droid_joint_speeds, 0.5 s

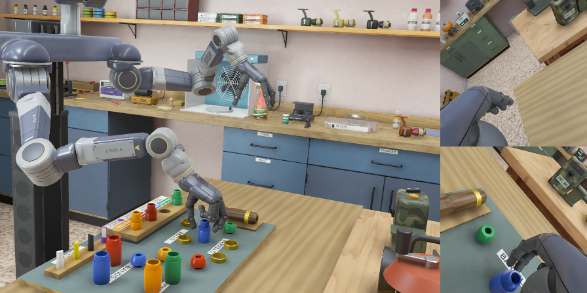R joints 30 59 -60 67 50 -64 -1, 648 -158 57, 0 0 -100, 91 42 0, 39, tips 15 20 124, 24 74 125, 7 73 126, -10 40 66, -21 39 59. L joints 49 91 -56 88 63 -98 40, 560 275 316, -1 0 -100, -99 -17 1, 96, tips 15 12 123, 21 -106 124, 4 -106 125, -13 -107 122, -28 -104 102. Torso joints 542. Base. Camera 1200 -1142 511, -46 86 -22, 88 48 6

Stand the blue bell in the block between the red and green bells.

[0.00, -0.03, -0.01, -0.01, -0.01, 0.03, -0.01, 0.78, 0.000, 0.010, 0.000, 0.000, -0.013, 0.000, 0.000, -0.016, 0.000, 0.000, 0.000, 0.000, 0.000, 0.000, 0.000, 0.00, 0.00, 0.00, 0.00, 0.00, 0.00, 0.00, 0.00, 0.000, 0.000, 0.000, 0.000, 0.000, 0.000, 0.000, 0.000, 0.000, 0.000, 0.000, 0.000, 0.000, 0.000, 0.000, 0.000, 0.000, 0.000, 0.000]
